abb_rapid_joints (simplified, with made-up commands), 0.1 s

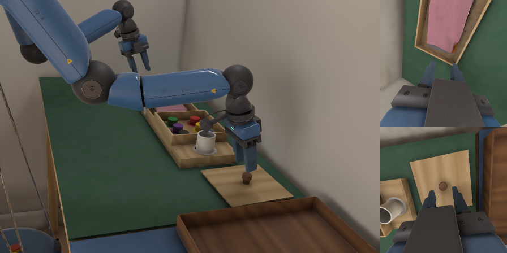R joints 14 30 71 4 -86 -18, 658 -339 70, 27 1 -96, 7 -100 1, 43. L joints 15 10 108 5 -99 -93, 543 317 112, 35 0 -94, -92 -18 -34, 40. Torso joints 657. Base. Camera 156 -1178 563, 35 85 -39, 94 -33 11
T_ROB_R: MoveAbsJ [13.7,30.1,71.4,4.4,-86.2,-17.7], v10, fine, tool0;
T_ROB_R: g_MoveTo 43.0;
T_ROB_L: MoveAbsJ [14.7,10.4,108.1,4.9,-98.7,-92.8], v10, fine, tool0;
T_ROB_L: g_MoveTo 40.1;
Set_torso [657.1];
Set_base [0.0,0.0,0.0];

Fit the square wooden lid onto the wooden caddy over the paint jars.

T_ROB_R: MoveAbsJ [13.6,30.1,70.8,4.4,-85.7,-17.6], v30, fine, tool0;
Set_base [-0.1,0.1,0.0];
